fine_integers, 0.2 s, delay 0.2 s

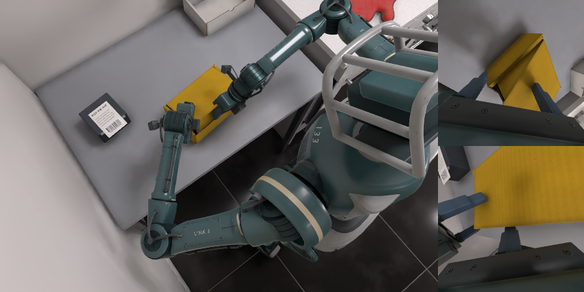R 414 95 106, 20 48 -86, 2 -88 -48, 0. L 455 177 102, 25 -33 -91, 58 -70 41, 94. Base. Camera 61 410 1121, 25 -23 -94, -67 -74 1
41380,9502,10617,-26246,444,-2730,0,45457,17684,10181,25686,9184,1697,9437,0,0,0

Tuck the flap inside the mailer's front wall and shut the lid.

40076,8443,11029,-26234,462,-2789,0,45088,17610,9095,25754,9149,1653,9396,-10,-3,-3
